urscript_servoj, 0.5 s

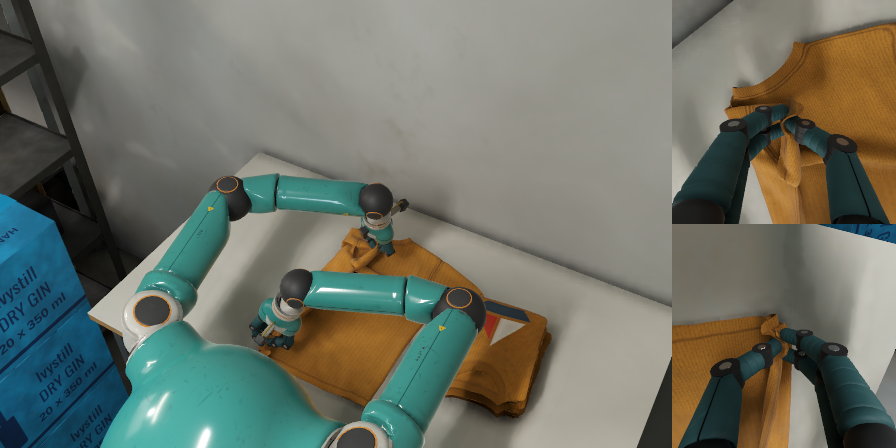R joints 121 27 -78 117 83 -62 21, 300 171 40, -6 42 -91, -11 90 42, 0, tips 0 -10 145, 12 3 147, -12 1 146. L joints 118 48 -79 82 -107 88 -48, 652 130 51, 32 20 -92, -29 -91 -30, 0, tips 0 9 145, 12 -3 146, -12 -4 146. Torso joints 352. Camera -362 -589 1327, 55 46 -70, 60 -80 -5
servoj([2.1166, 0.4681, -1.3615, 2.0334, 1.4531, -1.0902, 0.3654]) # right
rq_move(255) # right
set_thumb([0.000, -0.010, 0.145]) # right
set_index([0.012, 0.003, 0.147]) # right
set_middle([-0.012, 0.001, 0.146]) # right
servoj([2.0519, 0.8360, -1.3860, 1.4377, -1.8624, 1.5372, -0.8458]) # left
rq_move(255) # left
set_thumb([0.000, 0.009, 0.145]) # left
set_index([0.012, -0.003, 0.146]) # left
set_middle([-0.012, -0.004, 0.146]) # left
set_torso([0.352])

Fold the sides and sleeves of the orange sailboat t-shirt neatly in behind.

servoj([2.0958, 0.4760, -1.3710, 2.0466, 1.4292, -1.0758, 0.3691]) # right
set_thumb([0.000, 0.019, 0.128]) # right
set_index([0.012, -0.019, 0.133]) # right
set_middle([-0.012, -0.021, 0.133]) # right
servoj([2.0627, 0.7546, -1.4120, 1.3297, -1.8449, 1.5864, -0.8892]) # left
set_thumb([0.000, -0.019, 0.128]) # left
set_index([0.012, 0.020, 0.133]) # left
set_middle([-0.012, 0.018, 0.134]) # left
